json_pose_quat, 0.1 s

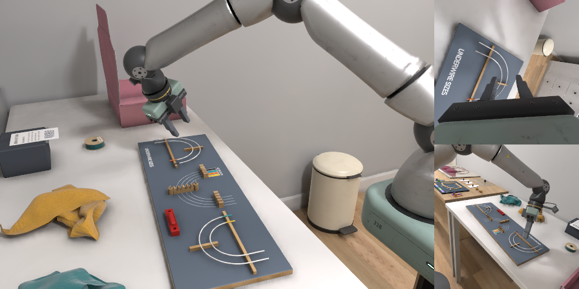R 406 -488 920, -45 -23 -86, -77 -40 51, 41. Camera 685 433 1329, -35 -83 -44, -92 39 -1
{"arm": {"position": [0.406, -0.488, 0.920], "rotation": [0.224, 0.824, -0.502, -0.137], "gripper": 0.041}}

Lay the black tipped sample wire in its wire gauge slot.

{"arm": {"position": [0.395, -0.494, 0.898], "rotation": [0.224, 0.824, -0.503, -0.136], "gripper": 0.009}}
